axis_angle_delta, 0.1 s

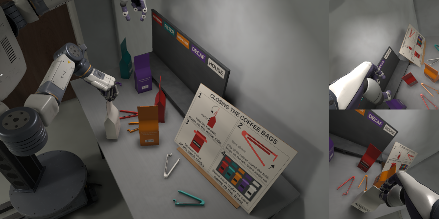R 499 -29 233, 0 0 -100, 100 0 0, 0, tips 15 41 124, 23 53 126, 5 53 125, -10 42 56, -22 42 51. L 602 144 484, 0 0 -100, -100 0 0, 21, tips 15 -22 124, 15 -72 125, 6 -43 74, -10 -40 66, -21 -39 60. Base. Camera 745 -743 891, -2 71 -71, 100 4 1

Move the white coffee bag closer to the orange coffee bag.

right position: 0.1 -0.3 -1.0; rotation: 0.70 0.71 -0.03 0.7; thumb: 0.2 1.7 -0.8; index: -0.1 -0.9 -0.4; middle: 0.0 -0.8 -0.4; ring: 0.0 0.0 0.0; little: 0.0 0.0 0.0
left position: 0.0 0.0 0.0; gripper: 2.2; thumb: 0.0 0.0 0.0; index: 0.0 0.0 0.0; middle: 0.0 0.0 -0.1; little: 0.0 0.0 0.0
base: 0.0 0.0 0.0
